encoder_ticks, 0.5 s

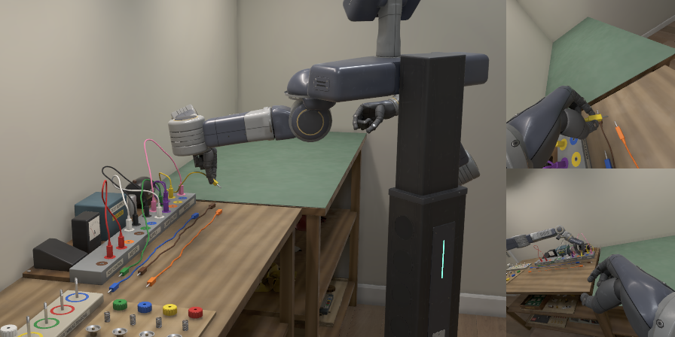R joints 77 44 -45 99 112 -102 5, 360 -239 241, -33 76 -56, 85 49 17, 14, tips 15 26 124, 15 67 126, 6 44 74, -10 41 66, -21 39 60. L joints 50 82 -91 76 106 -56 -28, 564 187 103, -9 -9 -99, -66 75 -1, 0, tips 15 -37 124, 16 -58 126, 7 -46 63, -10 -43 55, -22 -42 51. Torso joints 588. Base. Camera -1323 1406 681, 79 -57 -24, -59 -81 0
2929,2552,1530,3179,3326,887,2100,14,15,26,124,15,67,126,6,44,74,-10,41,66,-21,39,60,2617,2981,1017,2910,3253,1409,1728,0,15,-37,124,16,-58,126,7,-46,63,-10,-43,55,-22,-42,51,588,0,0,2048

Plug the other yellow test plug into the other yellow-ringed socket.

2928,2553,1530,3178,3325,887,2099,14,15,26,124,15,67,126,6,44,74,-10,41,66,-21,39,60,2718,3089,922,3131,2891,1596,1945,1,20,-59,115,20,-36,116,7,-46,62,-10,-44,55,-22,-42,50,588,0,0,2048
